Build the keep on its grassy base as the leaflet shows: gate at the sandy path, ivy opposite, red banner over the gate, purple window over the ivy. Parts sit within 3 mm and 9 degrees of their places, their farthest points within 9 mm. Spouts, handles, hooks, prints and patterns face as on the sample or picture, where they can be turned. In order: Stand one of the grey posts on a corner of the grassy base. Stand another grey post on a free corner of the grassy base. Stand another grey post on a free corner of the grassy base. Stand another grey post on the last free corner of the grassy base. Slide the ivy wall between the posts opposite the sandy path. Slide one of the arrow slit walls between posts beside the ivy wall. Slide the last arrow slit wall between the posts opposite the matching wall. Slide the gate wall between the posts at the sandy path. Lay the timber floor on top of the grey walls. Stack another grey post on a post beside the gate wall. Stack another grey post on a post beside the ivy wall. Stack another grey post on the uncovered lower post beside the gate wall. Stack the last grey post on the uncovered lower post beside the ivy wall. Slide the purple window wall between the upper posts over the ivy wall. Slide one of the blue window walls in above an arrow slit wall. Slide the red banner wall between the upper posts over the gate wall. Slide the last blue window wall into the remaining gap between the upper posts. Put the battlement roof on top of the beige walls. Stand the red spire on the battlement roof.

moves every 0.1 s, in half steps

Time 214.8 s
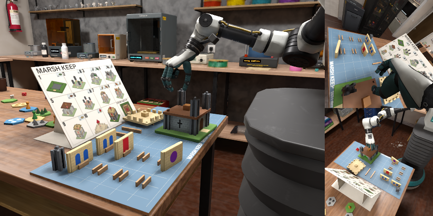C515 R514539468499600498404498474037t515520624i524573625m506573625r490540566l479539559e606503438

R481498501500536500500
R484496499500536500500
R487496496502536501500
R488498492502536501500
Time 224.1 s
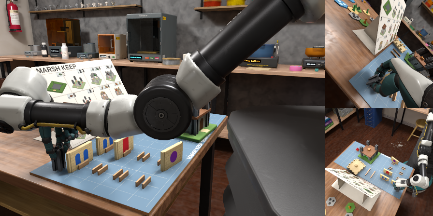C515 R430571403501600501517499599021t515527625i524563626m506563626r490540566l479539559e502525352

Rt501512497i499496498m500496498r500500498l500500499
Rt501520494i498492497m500493496r500500497l500500497
R501486496t502522493i499490497m499491496
R501468496i498489497m499490496r500500497l501500497
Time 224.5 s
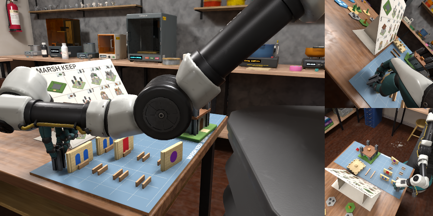C515 R430570403501600501517499598018t515529624i524563625m506563625r490540564l479539557e502525352

R500448506499498502500r500500497l501501498
R498434522500496500500r500500497l501501498
R493428538500494500500r500500497l500500498
R488434549500492500500
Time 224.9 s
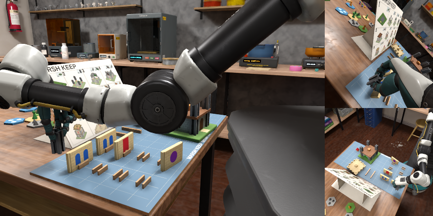C515 R429558408500600500514500599018t515529624i523563625m506562625r490540561l479540554e501522356

R489446551500492500500r500500497l500500498
R492458539500492500500
R496474522
R500486508t501520494r499501498l500501499
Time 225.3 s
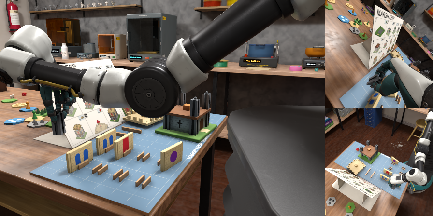C515 R427550417500600500509500600018t515529624i523563625m506562625r491540558l479540552e498517362

R500494500
hold
Rr500502499l500501499
B500500497
